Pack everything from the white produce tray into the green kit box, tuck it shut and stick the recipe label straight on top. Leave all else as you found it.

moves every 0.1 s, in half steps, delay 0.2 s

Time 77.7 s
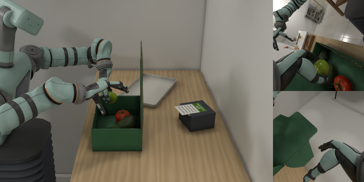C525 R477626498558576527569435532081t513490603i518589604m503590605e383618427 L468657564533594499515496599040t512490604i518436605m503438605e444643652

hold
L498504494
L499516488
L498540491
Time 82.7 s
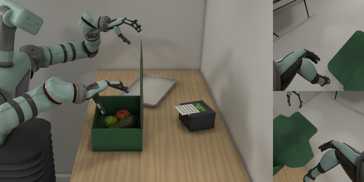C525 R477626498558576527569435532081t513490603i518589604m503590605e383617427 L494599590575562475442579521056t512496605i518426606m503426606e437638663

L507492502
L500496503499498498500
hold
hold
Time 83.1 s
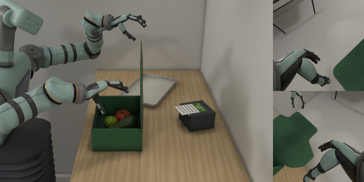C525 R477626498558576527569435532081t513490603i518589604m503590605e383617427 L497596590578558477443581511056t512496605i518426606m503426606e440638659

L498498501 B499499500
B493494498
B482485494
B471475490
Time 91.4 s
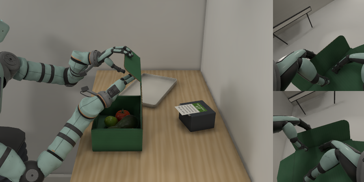C525 R488635557549514586565429474081t513490603i518589604m504588606e409682477 L485620562588540473463592514060t512496605i518422605m503424606e415665634

R466530438505506506500 L490540507501500504500i500507500
R462532421512514519500 L498546507500500510500i500508500
R464528415517522530500m499499500 L504550502501500512500i500509500
R468522424517524532500m500497501 L510546500501500512500m500504500
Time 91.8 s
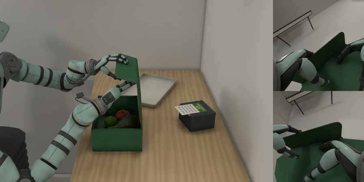C525 R483640548550514585567431472081t513490603i518589604m503593605e403688470 L481628563589537473466593514061t512496605i518422605m503423605e410672636

R476516441514522529500m501497501 L513534500500500510500i499510501m500506500e495502504
R485510459511516522500 L510522500m500510500e500498503
R489504476507510512500 Lm500509500e500498500
R493500488504504505500 Li500503500
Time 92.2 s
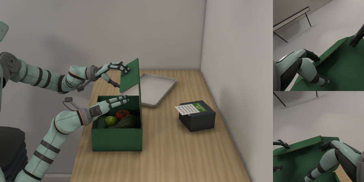C525 R476646531560516578574451453081t513490603i518589604m503591605e392697469 L482636563586542473460591514061t512496605i518426605m503419605e407675637

Li500501500m500507500
L500500500i501499500
Li501498500m500506499
Li500495500m500506499
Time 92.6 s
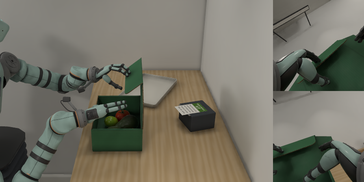C525 R475646528563517576574457449081t513490603i518589604m504590605e389699470 L483637563586543473459590514056t512497605i517431606m503424605e407675638

Li500495500
hold
R500496500
hold
Lm500505500
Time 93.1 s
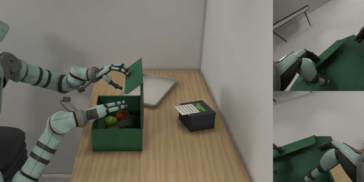C525 R475647528563517576574457449081t513490603i518589604m504590605e389699470 L483637563586543473459590514059t512496605i518425606m504425605e407674638

hold
hold
R499498498501502502500 L490496503501500504500t500507500i500493500m499498501
R500498497 L476490508t501512499i500488499m499491501
R501496494501502502500e506496495 L455480523501500504500t501513499i500488499m499486501
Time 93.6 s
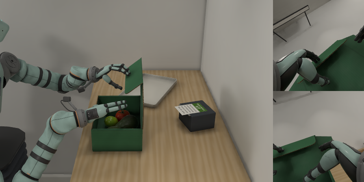C525 R476646528563517576574457448081t513490603i518589604m504590605e390699470 L482637563586544473459590514059t512497605i518425606m504425605e407674638

R503494490504504505500e510494490 L442474543500498507500m499488500
R504494489505506506500e511492494 L452484570492498509500m500493499
R506492485506508508500e510492500 L474498592482496509500m500497499
R510492483507510510500e510492503 L495506581468492511500i500499500m500501500
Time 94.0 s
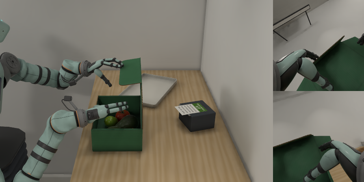C525 R477646527564517575574461446081t513490603i518589604m504590605e391698470 L473634571584547473455588513080t513511603i518412605m503409606e403672644

R510492480507512510500e512492503 L513508558458488517500m500504500
R514492475508512511500e515490504 L521510539453486517500
R517492472511514514500e517490510 L523508531452486516500
R514492472511514514500e519486508 L522506526450486517500
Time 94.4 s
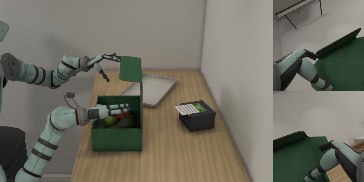C525 R479645523568519571572469438081t513490603i518589604m504590605e393697470 L473636586581548465446583488080t513510603i518411604m503409605e392675652

R513490473511514514500e521484502 L521508524450486517500
R514488472511516514500e523480498 L522508523452486516500
R514488472510516513500e523478498 L523508521453486517500
R514490475510514513500e519484506 L523508521453486517500
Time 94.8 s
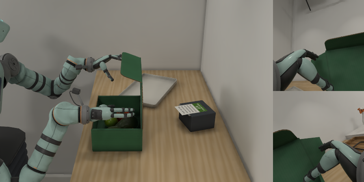C525 R483644517573521565568483429081t513490603i518589604m504590605e397694471 L478638592579543456439564454080t513511603i518411604m503410605e393684643

R513492478508512511500 L521506522452486516500
R508494481506510511500 L521506522452488516500
R506492485504508509500e512486503 L521508522453488517500
R506494488505506506500e513484490 L517506520459488515500
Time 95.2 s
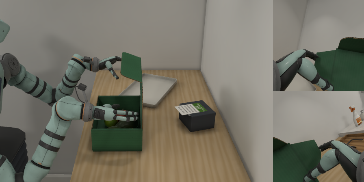C525 R487643511577524559562494422081t513490603i518589604m504590605e401691472 L483640597578536449438534429080t513511603i518411604m503410605e396690632

R504494489504506505500e511488492 L514504515466488511500
R501496492502504503500 L510502510476492508500
R499496496 L506500505485496506500
hold
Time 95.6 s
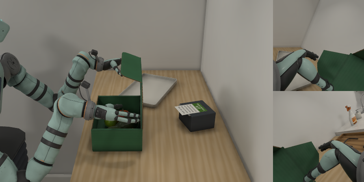C525 R489642509579526556558499419081t513490603i518589604m504590605e403688472 L488642601579528445442505419080t513511603i518411604m503410605e399692622

L497496500
L497496500
hold
hold
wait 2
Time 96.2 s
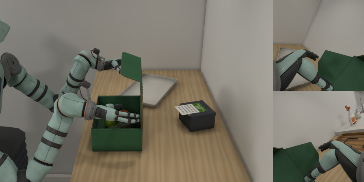C525 R489642509579526556558500419081t513490603i518589604m504590605e403688472 L489642602579527445443500418080t513511603i518411604m503410605e401692620

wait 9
R510496500 L509496498
R524496502501502502500 L525496497
R544496505 L544496495499498498500
R556496508502500499500e528468497 L556494491e528476497
R548496511 L548494487
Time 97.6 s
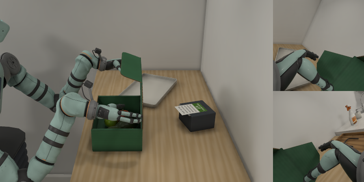C525 R491642509579526555557500418081t513490603i518589604m504590605e405686473 L491642602579527445443500418080t513511603i518411604m503410605e402691620

R528496511 L528494487
R504494512 L505494486
R487494512 L485496486
R480496510 L479496488
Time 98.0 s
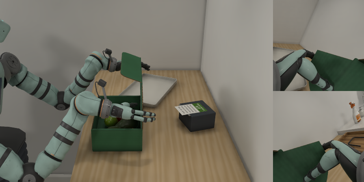C525 R502642512579526556558501418081t513490603i518589604m504590605e409681474 L502642599579526445443500418080t513511603i518411604m503410605e407687618

R478498507 L480496490
R476498508e496504498 L477498489
R474496509i500497501e498500491 L473496487
R473496510e499500488 L472496486i500504501
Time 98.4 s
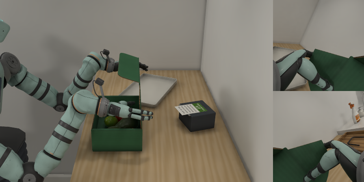C525 R499642514579526555557501418081t513490603i518591603m504590605e408683476 L499642597580526446444500417080t513511603i518409603m503410605e406689617

R470498513i501495502e496504495 L471496484i500505502
R466498518i501495502e493508508 L467496479i500505502
R463496525i501494502e493510518 L464496475i500505502
R459498535e491512529 L460498463i501506502
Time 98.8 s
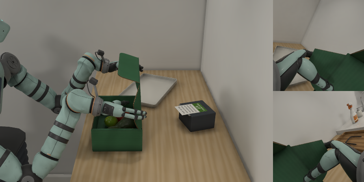C525 R493642515579525555557501418081t513490603i517592603m504590605e407684474 L493642596580526446444499417080t513511603i517408603m503410605e404691616

R456498548e491510539 L457498449
R461488561e498500551 L463486437
R470478567e506490558 L472478431
R482482553e508488544 L481482444e515492469
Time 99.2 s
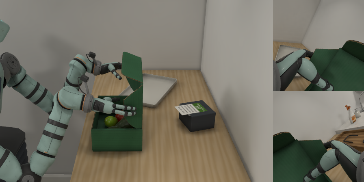C525 R485642522579525556557501418081t513490603i518588604m504590605e405687480 L484642589580526446444500417080t513511603i518413605m503410605e402695610

R489488536i500498501e505490524 L490488463i500502500e510492493
R493494518 L493492480
Ri500496501
Rm500499500
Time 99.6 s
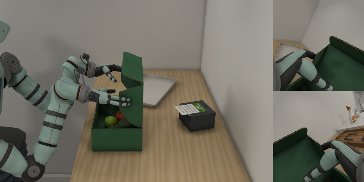C525 R481639533579526555557501418081t513490603i518590604m504590605e406685489 L481639577580526446444500417080t513511603i518410604m503410605e404694603

R497496500i501495501 Li501505501
Li501507502
Ri501495501 Li501509503
Ri501494502 Li500511503
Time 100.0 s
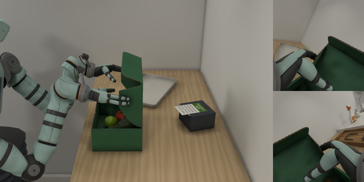C525 R481639534579526555557501418081t513490603i517590604m504590605e406685490 L480639577580526446444500417080t513511603i517411603m503410605e404693602

Ri500492502 Li500511503
Ri500491503
Ri500491502
Ri501491502 Li500506501
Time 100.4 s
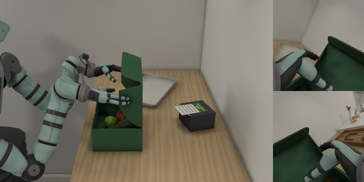C525 R481639534579526555557501418081t513489603i518587604m504590605e406685490 L480639577580526446444500417080t513511603i518417606m503410605e404693602

hold
Ri500493501 Li500504500
Ri500494501
Ri500494501
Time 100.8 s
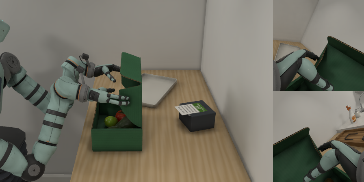C525 R481639534579526555557501418081t513489603i518582606m504590605e406685490 L480639577580526446444500417080t513511603i517420606m503410605e404693603

Ri500495501
hold
Ri500495501
Ri500496501
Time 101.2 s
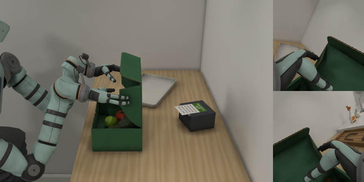C525 R480639534579526555557501418081t513489603i518580606m504590605e406685490 L480639577580526445444500417080t513511603i517420606m503410605e404693603

Rt500501500i500497501m500499500 Lt499496501i500503501m500502500
R500496493500498503500t500506501i500502500m500493500 L499496506501504502500t499488501i500500501m500508500
R502496483496494505500t500512501i500504499m500488500 L501496514502508503500t500485501i500498499m500513500
R505496466494486509500t500513501i500505499m500488500 L504496532504514509500t500493500i500497499m500513500
R507496445492478516500t500506500m500494500e518486437 L508496551508522517500t500495500i500497499m500506500
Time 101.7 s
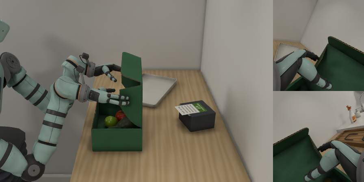C525 R481639533578527556558501419077t513493604i518581607m504585605e406685490 L480639578578527444442500419073t513503604i518419606m503415605e404693603

R511496424489470523500t500505500m500501500e526470404 L512494570511530522500i501500500m500500501e521468562
R514494412487464527500t500506500i500496501m500498500e522466406 L515494584513536525500t500493501i500504501m500500501e523456578
R514490415487460522500t500509500i500493501m500497500e515466416 L514492582514540522500t500490500i500507501m500502500e522450576
R514490425485456516500t500501500i500501500m500499500e510464426 L514490572515544516500t500499500i500499500m500501500e517450567
